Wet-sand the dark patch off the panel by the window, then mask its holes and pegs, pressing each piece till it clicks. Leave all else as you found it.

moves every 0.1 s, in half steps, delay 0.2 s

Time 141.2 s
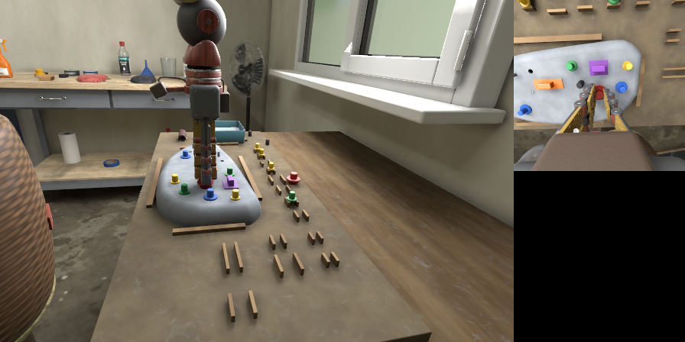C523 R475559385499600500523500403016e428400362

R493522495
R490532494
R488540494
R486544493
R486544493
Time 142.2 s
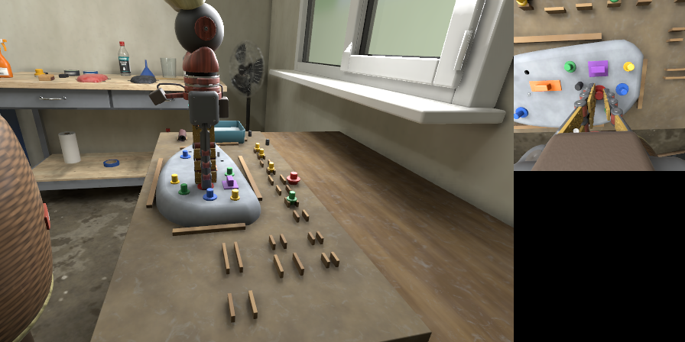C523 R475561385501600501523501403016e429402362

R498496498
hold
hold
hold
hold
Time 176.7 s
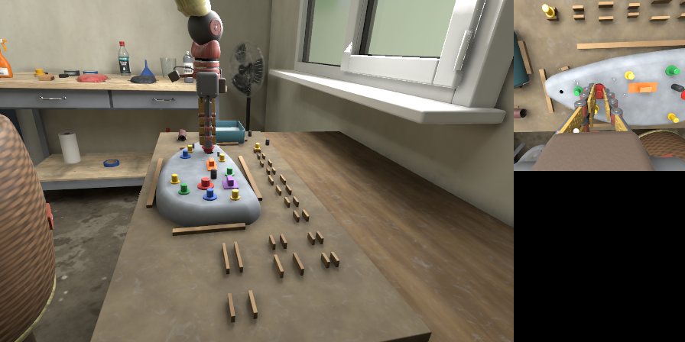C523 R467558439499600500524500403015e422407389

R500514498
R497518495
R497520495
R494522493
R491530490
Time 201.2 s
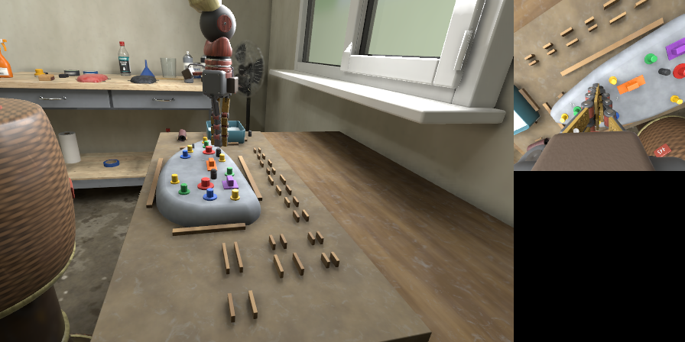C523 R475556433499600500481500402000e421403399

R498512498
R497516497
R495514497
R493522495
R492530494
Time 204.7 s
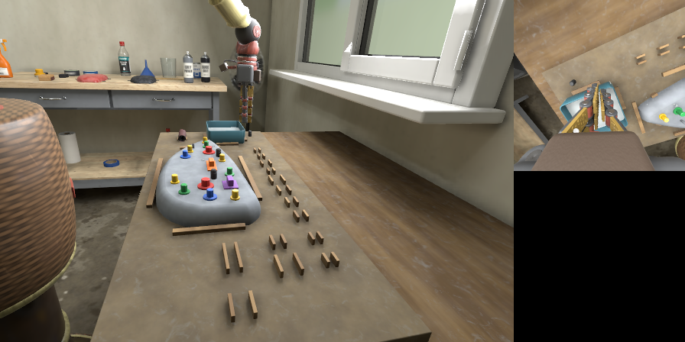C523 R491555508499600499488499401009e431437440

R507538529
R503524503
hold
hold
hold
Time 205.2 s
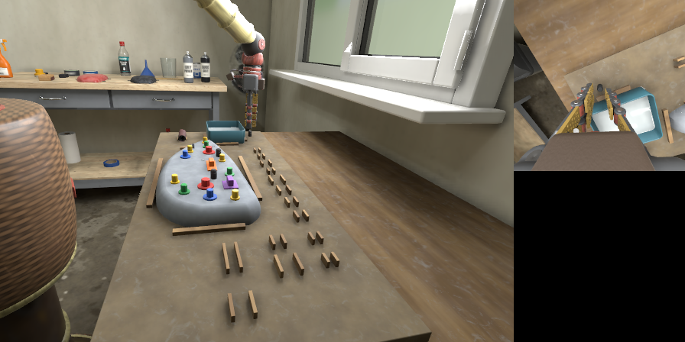C523 R493564520499600499489499401024e432449445

R500498498
hold
hold
hold
hold
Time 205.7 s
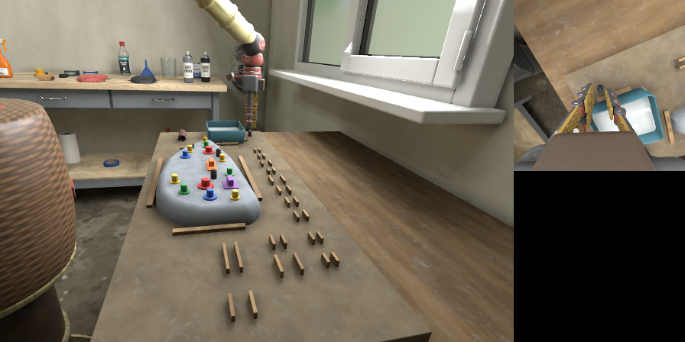C523 R493564520499600500489500401024e432449445

hold
hold
R499494496
hold
hold
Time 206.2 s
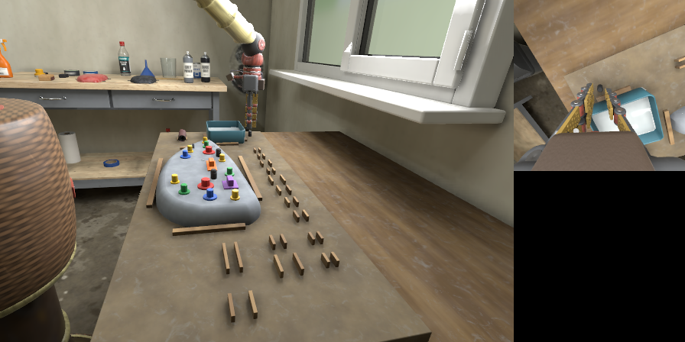C523 R493564520499600500489500401024e432449445

hold
R503502493
R504508491
R502514491
R499518496
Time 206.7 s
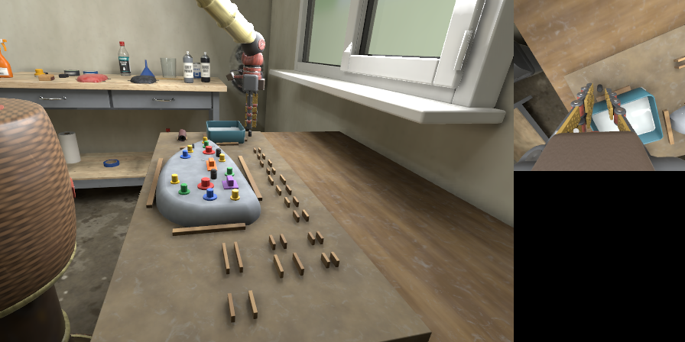C523 R494564519499600500489500401024e433450445

R498518498
R498516498502498500476
R499510496
R499506496
R499500496
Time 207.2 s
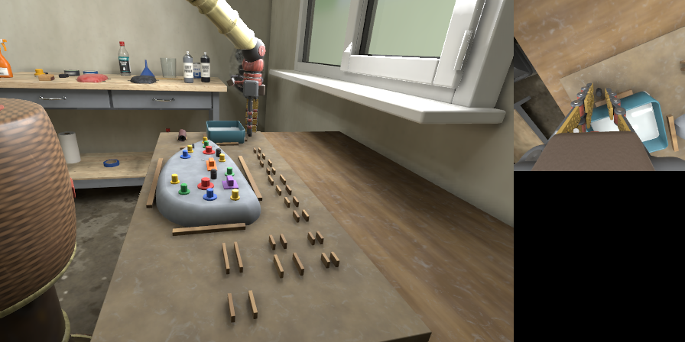C523 R494569519499600500489500401024e433452446

hold
hold
hold
R499480496
R499464494
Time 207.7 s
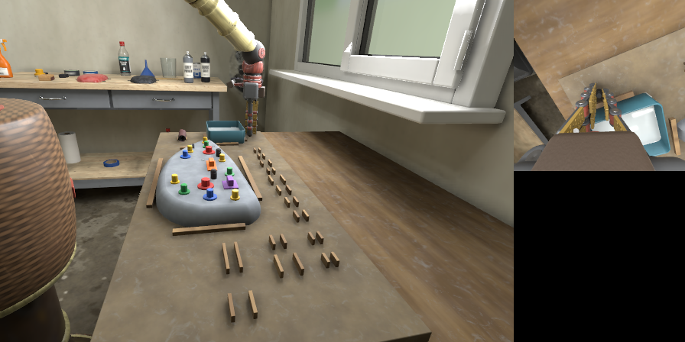C523 R494570519499600501490500401012e434453446

R495442489500498500500
R486432476498496500500
R475430454500488500500
R461444429500482500500
R447466403500474500500
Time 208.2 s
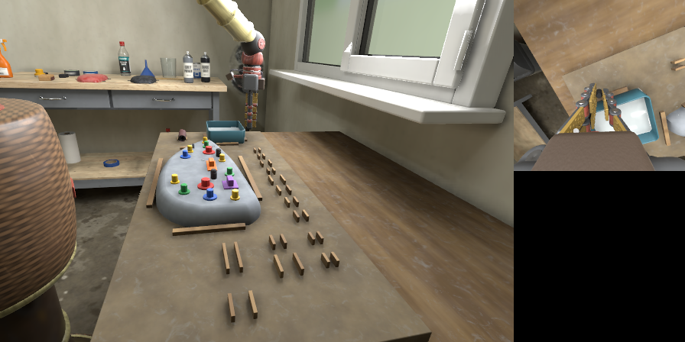C523 R492559516500600501492500400011e431440442

R440482389498470500500
R435496379498468502500
R436498381498468502500
R436498381498468502500
R434496382496466501500
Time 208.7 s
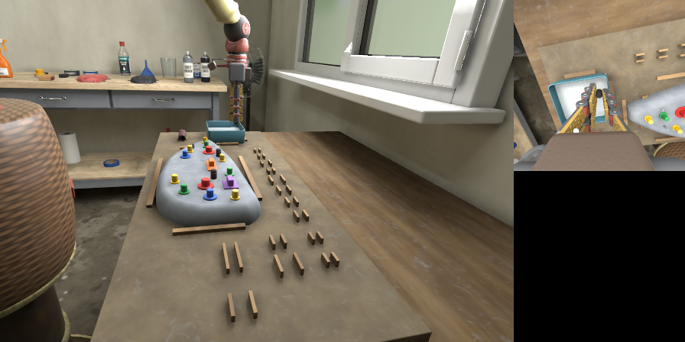C523 R479553491500600502516502401011e422417426

R433498380498466500500
R436498381498468500500
R439500387498470500500
R445500396498472500500
R455506420498478500500
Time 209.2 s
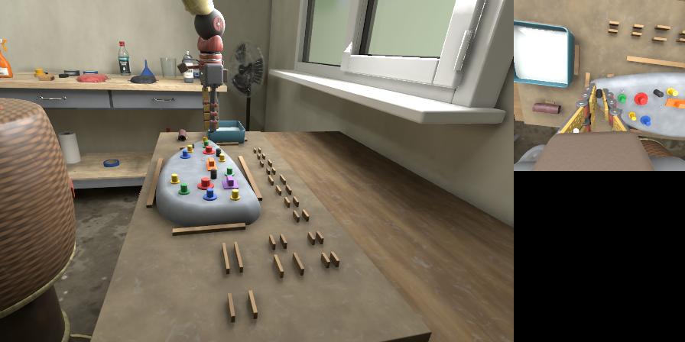C523 R462553461500600501543501410011e413403411

R469510444498484502500
R485508473
hold
hold
hold
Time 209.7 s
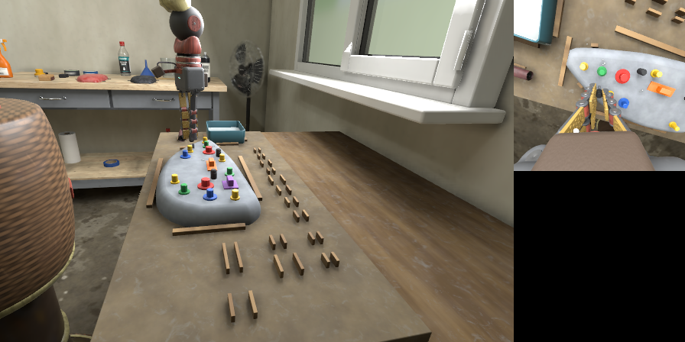C523 R454556446499600501556501417011e410400406

R499496496
hold
hold
hold
hold
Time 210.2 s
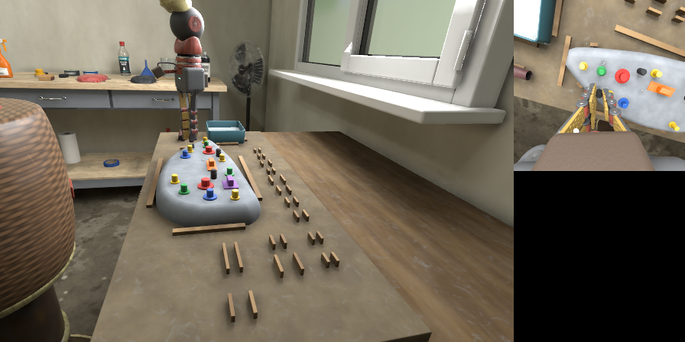C523 R454556446499600500556501417011e410400406

hold
hold
R500498498
hold
hold
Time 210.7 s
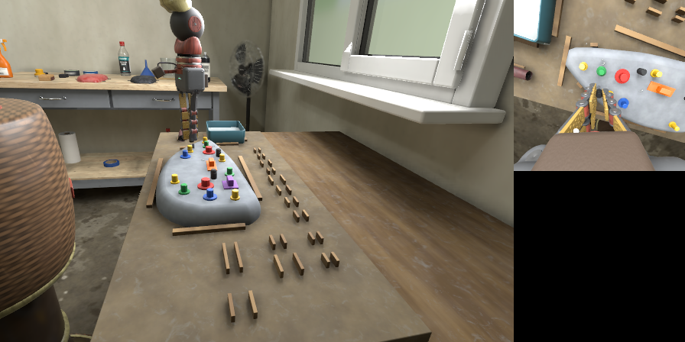C523 R454556446499600500555501417011e410400406

hold
hold
hold
hold
R502498500
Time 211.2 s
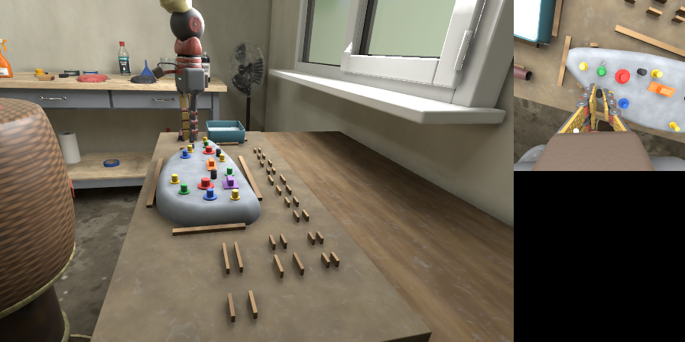C523 R454556446499600500555501417011e411400406

R505498503
R504500501
R502500500
R499504496
R499506496
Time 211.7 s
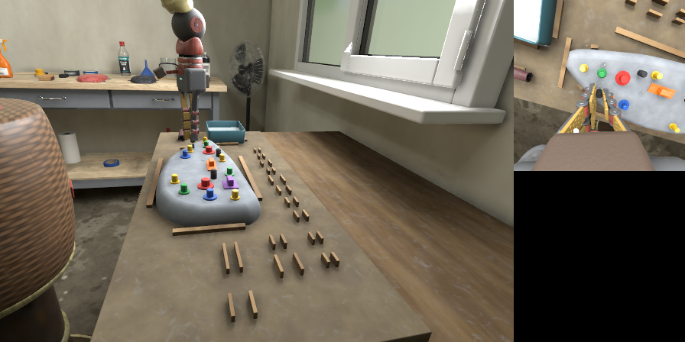C523 R455556447499600500555501417011e411401406

R499508496
R500508498
hold
hold
hold
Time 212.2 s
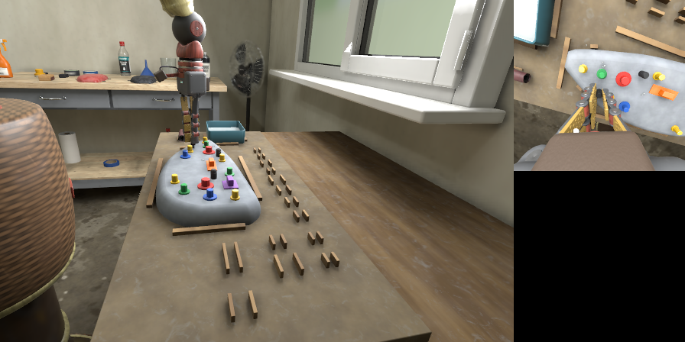C523 R455558447499600500555501417011e412402407

R499502496
R499506496
R497514497
R497518495
R494522493
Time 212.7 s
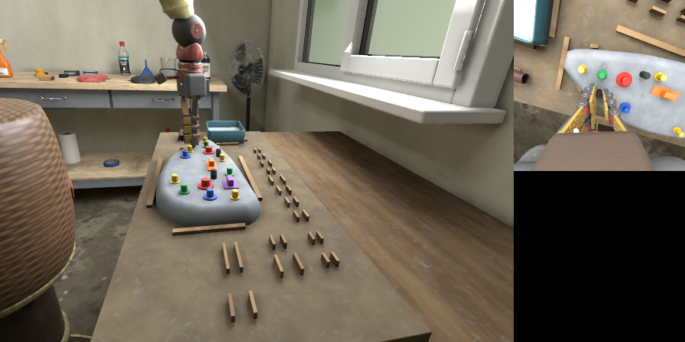C523 R455560447499600501555501417011e413403408

R492528492
R490536490
R489540488
R489542488
hold
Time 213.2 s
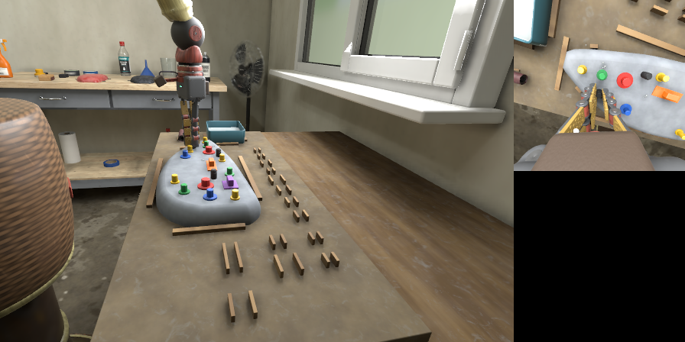C523 R455561447500600501555501417012e414404408

hold
hold
R494520493
R497504497498500502513
R497498497
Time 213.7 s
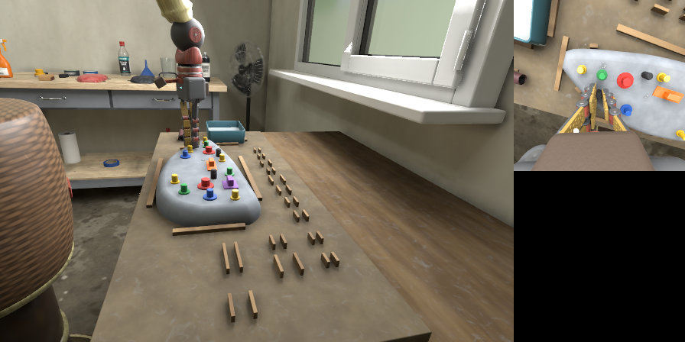C523 R455561447500600501555501417011e414404409

R497494497
hold
hold
hold
R502496498
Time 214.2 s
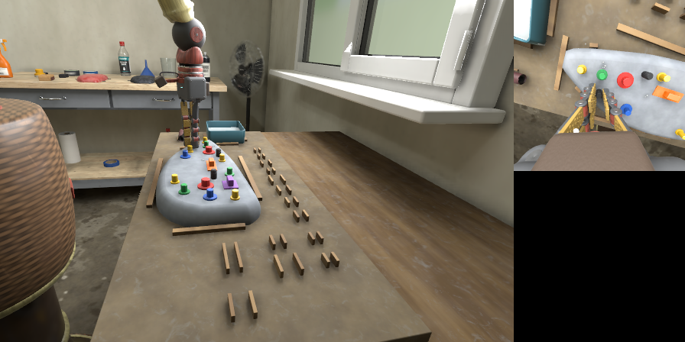C523 R455561447499600500555501417021e413403408

hold
hold
hold
hold
hold
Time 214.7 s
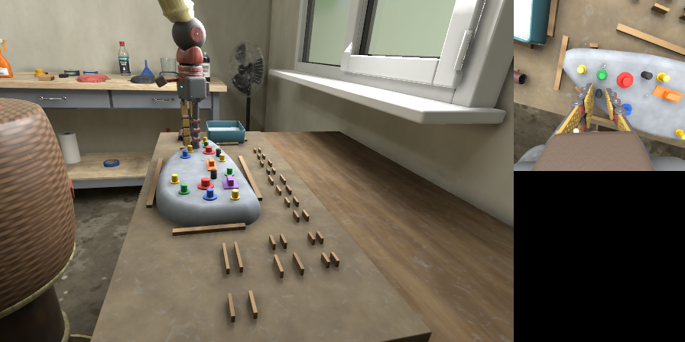C523 R455561447499600500555501417024e413403408

R500484498
R500468498500500500540
R501440496500500500540
R501420494500500500540
R510394490500500500540
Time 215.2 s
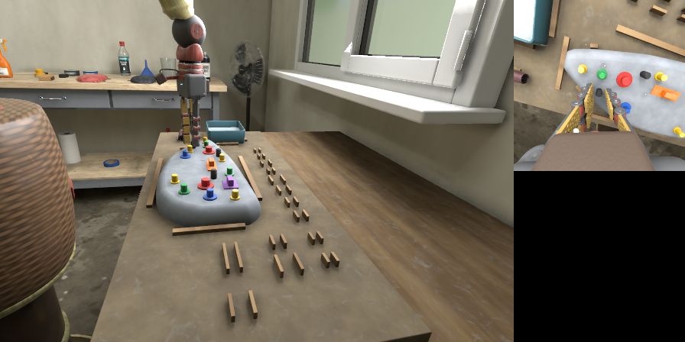C523 R455557447499600500555501417024e411400406

R518382481500500500540
R534392470498500500536
R546418461
R563454451
R571480445
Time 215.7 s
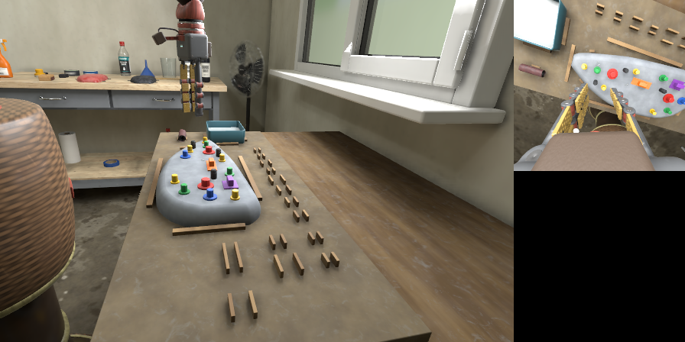C523 R459532443499600501556501417056e402388394

R564496446
R550498458
R525498474
hold
R498496498500500498500
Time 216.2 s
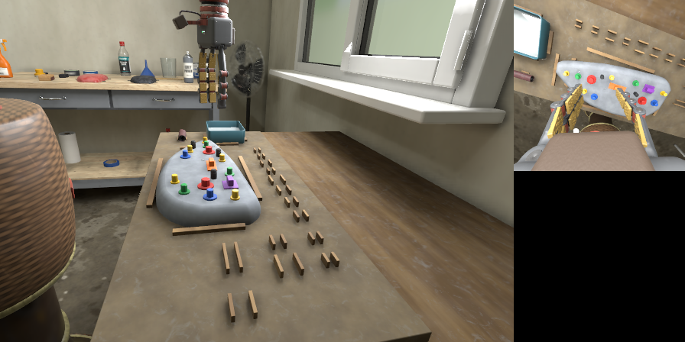C523 R475528432498600500555501417070e408389390

hold
hold
hold
hold
hold
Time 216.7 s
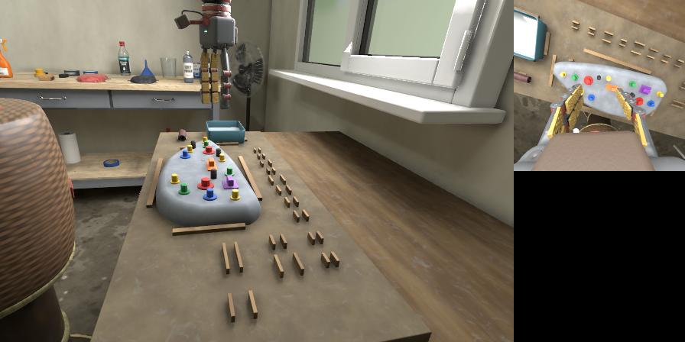C523 R475528431499600500556501417070e408389391

hold
hold
hold
hold
hold
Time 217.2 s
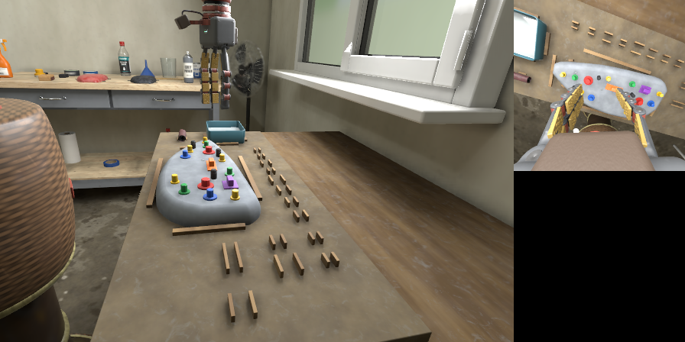C523 R475528431499600500556501417070e408389391

hold
hold
hold
hold
hold
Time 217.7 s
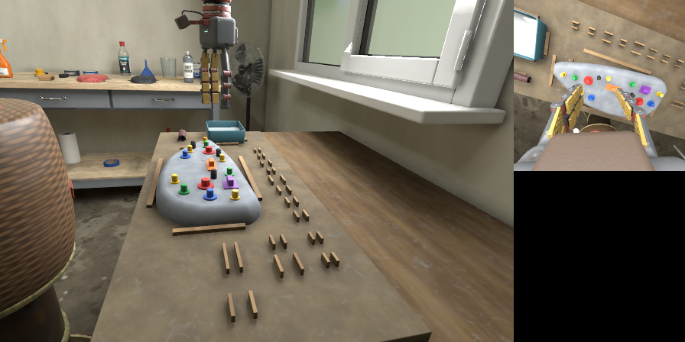C523 R475528431499600500556501417070e408389391

hold
hold
hold
hold
hold
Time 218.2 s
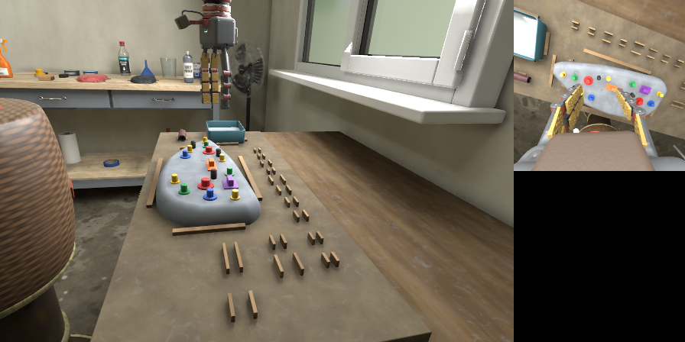C523 R475528431499600500556501417070e408389391

done
